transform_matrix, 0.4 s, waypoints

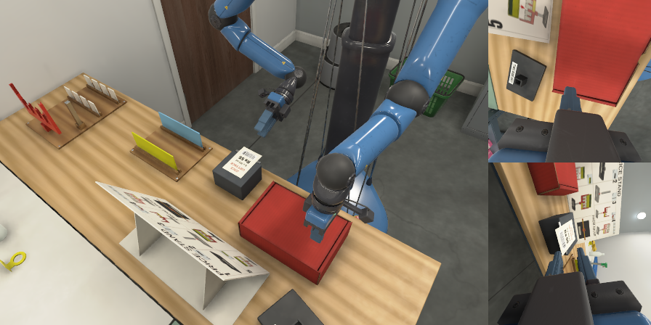R 281 -254 126, 89 -26 -38, 36 -11 93, 30. L 610 11 146, 13 -4 -99, -96 26 -14, 0. Base. Camera 1035 41 905, -59 -29 -76, -37 93 -7
right matrix: 0.277 0.362 0.890 0.281 0.961 -0.108 -0.255 -0.254 0.004 0.926 -0.378 0.126; gripper: 0.030
left matrix: -0.263 -0.956 0.131 0.610 -0.965 0.260 -0.039 0.011 0.003 -0.137 -0.991 0.146; gripper: 0.000
base: 0.000 0.000 0.000

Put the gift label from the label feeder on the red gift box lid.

right matrix: 0.278 0.186 0.942 0.294 0.961 -0.062 -0.271 -0.257 0.008 0.981 -0.196 0.096
left matrix: -0.263 -0.956 0.130 0.610 -0.965 0.260 -0.039 0.011 0.003 -0.136 -0.991 0.145
